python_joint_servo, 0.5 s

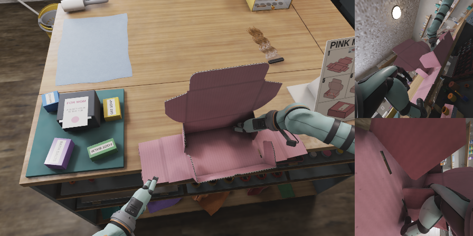R joints 75 48 -70 81 101 -41 -50, 627 -93 863, 52 0 -85, -3 100 -2, 30, tips 13 10 91, 13 69 91, 5 37 63. L joints 1 9 22 130 87 -77 -24, 435 246 898, 57 -33 -75, -59 48 -65, 30, tips 13 -10 91, 13 -69 91, 5 -36 62. Torso joints 211. Base. Camera 223 208 1606, 53 -8 -84, -13 -99 1
right.servo_j([1.313, 0.838, -1.223, 1.413, 1.762, -0.717, -0.866])
right.gripper.move(0.030)
right.move_thumb(0.013, 0.010, 0.091)
right.move_index(0.013, 0.069, 0.091)
right.move_middle(0.005, 0.037, 0.063)
left.servo_j([0.022, 0.152, 0.392, 2.276, 1.527, -1.340, -0.422])
left.gripper.move(0.030)
left.move_thumb(0.013, -0.010, 0.091)
left.move_index(0.013, -0.069, 0.091)
left.move_middle(0.005, -0.036, 0.062)
torso.move(0.211)
base.move(0.000, 0.000, 0.000)

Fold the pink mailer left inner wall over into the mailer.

right.servo_j([1.309, 0.821, -1.230, 1.387, 1.757, -0.717, -0.877])
right.gripper.move(0.033)
right.move_thumb(0.012, 0.009, 0.090)
right.move_index(0.013, 0.073, 0.093)
right.move_middle(0.005, 0.037, 0.062)
left.servo_j([-0.361, 0.037, 0.237, 2.191, 1.672, -0.770, -1.067])
